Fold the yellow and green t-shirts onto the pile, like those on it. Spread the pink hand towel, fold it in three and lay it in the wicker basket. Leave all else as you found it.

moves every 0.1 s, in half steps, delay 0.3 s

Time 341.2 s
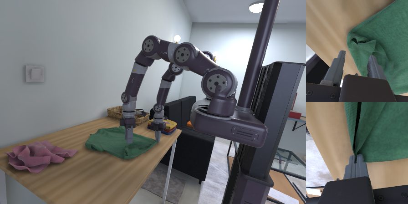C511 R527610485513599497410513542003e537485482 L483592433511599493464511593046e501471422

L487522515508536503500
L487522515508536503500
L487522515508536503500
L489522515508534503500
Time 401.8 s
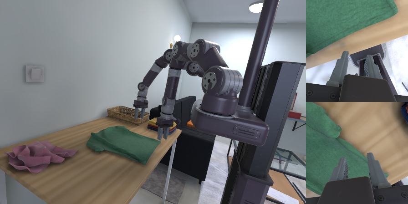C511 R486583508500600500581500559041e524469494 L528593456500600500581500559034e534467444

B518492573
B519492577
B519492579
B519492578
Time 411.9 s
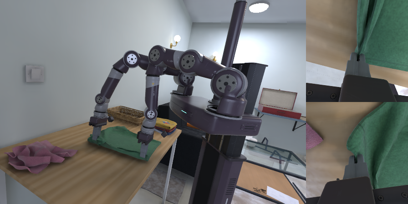C511 R435600449494599485532516593004e472481463 L506605426497600492532508594004e511477430

R519500543488500505500 L512498529492500501500
R517506541486500505500 L514504527494500502500
R515512539486500505500 L512508523494500502500
R516518535486500505500 L510510523494500504500
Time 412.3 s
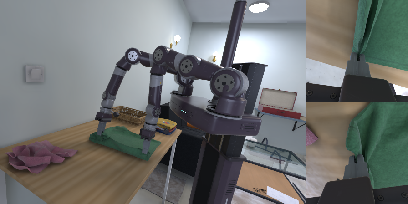C511 R438598458491596475531527591004e472479474 L507604433495599487532514594004e516477437

R512524529486500505500 L509514519494500504500
R512528523486500505500e495536542 L509518515494500502500e509514513
R509530517488500505500 L507518511494500502500
R505530510488500505500 L506518504494500504500
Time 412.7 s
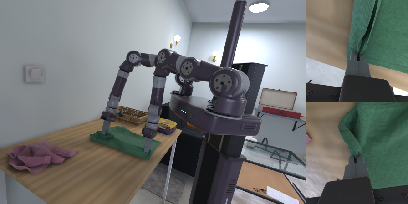C511 R441602466488593465530537588004e473484484 L509606438494598482532519593004e520480442

R504518504 L504512500
hold
L502498498500500500500
R502498496 L502498498
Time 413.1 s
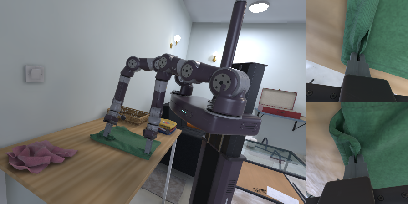C511 R442607469485589457529545584004e472490489 L510609440493597478532523592004e522484444

hold
hold
R505500510 L504500506
R509502519 L507500513
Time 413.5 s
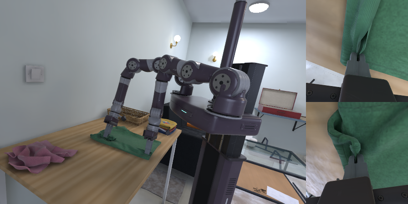C511 R442608469485589456529546584004e473491490 L510610440492597478532524592004e522485445

R509502515 L507500511
hold
hold
hold
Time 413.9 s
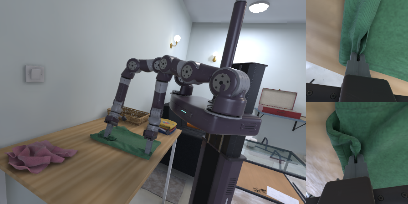C511 R443609472485589456529546584004e473491492 L511610442492597478532524592004e524485446

hold
hold
R502496500498500500524 L502498500500500500522
hold
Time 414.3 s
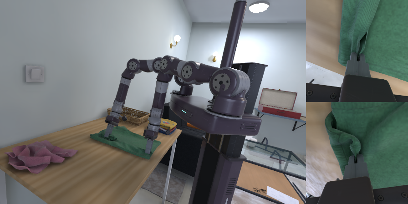C511 R443609472485589456529546584004e473491492 L511610442492597478532524592004e524485446

hold
hold
R502498498
hold
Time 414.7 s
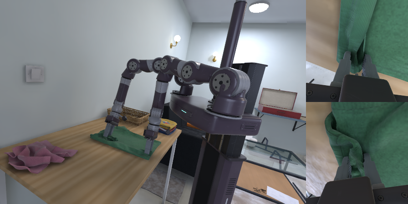C511 R443609472485588455529547583028e473492492 L511610442492597478532524592026e524485446

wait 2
R505468510 L504472500
R509442517502500500500 L502448500500500502500
R508442505508500499500 L498452496506500506500
R507462484514500497500 L497474486511500511500
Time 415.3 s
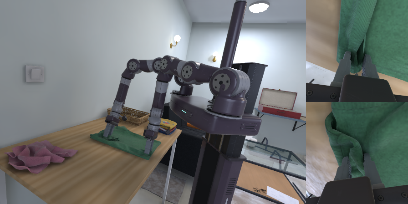C511 R444607473485588455529547583028e473490493 L511608442493597478532524592026e524483445

R504472472516500495500 L495486480513500511500
R502474470517500493500 L496488478513500509500
R502472472519498493500 L498486478515500511500
R502472472519498493500 L498484478515500511500
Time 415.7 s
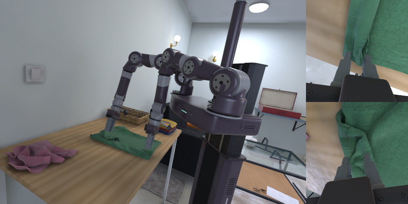C511 R445598472487592463530540587028e474479488 L510601441486598484530520593026e524476443

R502472466521500491500 L499484482517500509500
R501482452525500490500 L497492480520502501500
R499492436529500490500 L496498476521504493500
R497498428531500490500 L492500471521504489500
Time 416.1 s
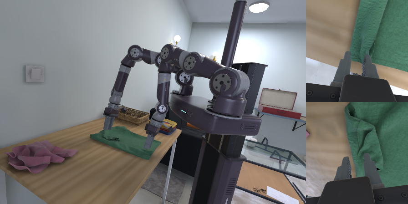C511 R444592466492597476531526592028e474472477 L509598436480598494529512595026e522472440

R497498434529502490500 L494498471519504489500
R499498462518502495500 L499498482513504493500
R501498488508502499500
hold
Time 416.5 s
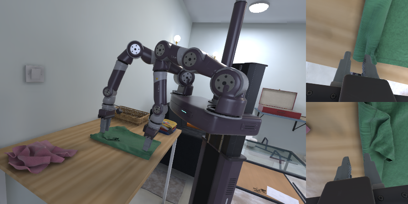C511 R444592452499600496532504595028e475472459 L507598431485599509532496595026e513472429

R504498502500500500500
hold
hold
hold
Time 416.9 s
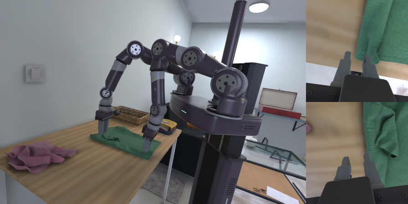C511 R444592451500600500532500595028e475472457 L508598430487598511533494594026e511472428

R502498498
hold
R502498498
hold
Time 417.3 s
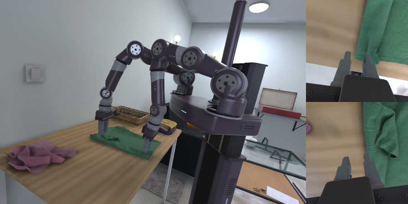C511 R443592451500600500532500595028e475472457 L507598430487598511533494594026e511472428

hold
R503516512500500500495 L508510507498500496495
R504536526 L511522515494500494500
R506548534500500500495 L513530519493500491495
R502548532 L513530519493500491500
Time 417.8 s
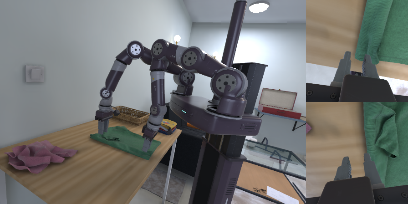C511 R443592451500600500532500595028e475473457 L507598430487599511533494594024e512472428

R504556522500500502495 L511540513493500491495
R507560517 L507548509495500492500
R512542529502500500497 L507536513496500494497
R517516547 L510514523496500496500
